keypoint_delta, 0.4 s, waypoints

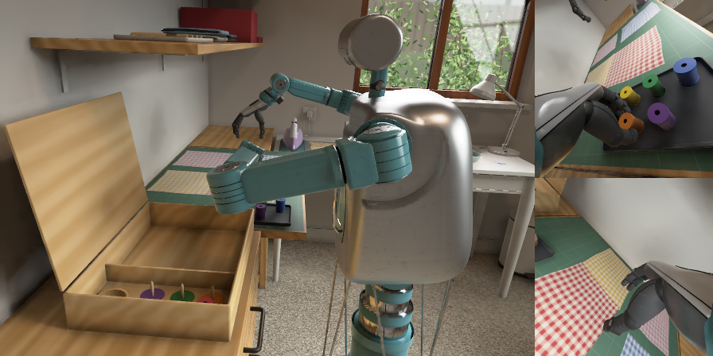R -54 340 1488, 0 100 0, -100 0 -2, 73, tips 15 3 125, 21 91 125, 4 91 125. L -61 491 1155, -1 100 0, 37 0 -93, 31, tips 15 -24 124, 24 -70 125, 6 -70 125. Base. Camera 532, 1 32 95, 100 -4 0

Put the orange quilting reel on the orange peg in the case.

R500500500504500500495500500t500501500i500500500m500500500 L500500500497500507503500493t500496500i500503500m500504500 B500500500
